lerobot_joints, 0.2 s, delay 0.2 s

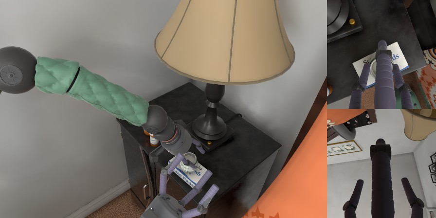R joints 9 -14 84 84 160 103 -38, 545 -202 337, 77 0 64, 26 92 -30, 92. L joints -16 41 25 70 -41 21 53, 707 -26 85, 50 -20 -84, 5 -97 26, 53. Torso joints 28. Camera 289 -410 792, 46 59 -66, 79 -61 -1
{"right_j1.pos": 9.0, "right_j2.pos": -14.0, "right_j3.pos": 83.9, "right_j4.pos": 84.1, "right_j5.pos": 159.8, "right_j6.pos": 103.3, "right_j7.pos": -37.9, "right_grip.pos": 90, "left_j1.pos": -15.5, "left_j2.pos": 40.5, "left_j3.pos": 25.4, "left_j4.pos": 70.5, "left_j5.pos": -41.4, "left_j6.pos": 20.6, "left_j7.pos": 53.3, "left_grip.pos": 52, "t1.pos": 28.5}

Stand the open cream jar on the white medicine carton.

{"right_j1.pos": 9.0, "right_j2.pos": -14.0, "right_j3.pos": 83.9, "right_j4.pos": 84.0, "right_j5.pos": 159.7, "right_j6.pos": 103.3, "right_j7.pos": -37.9, "right_grip.pos": 90, "left_j1.pos": -15.4, "left_j2.pos": 41.0, "left_j3.pos": 26.0, "left_j4.pos": 70.0, "left_j5.pos": -42.4, "left_j6.pos": 20.1, "left_j7.pos": 54.2, "left_grip.pos": 42, "t1.pos": 28.5}
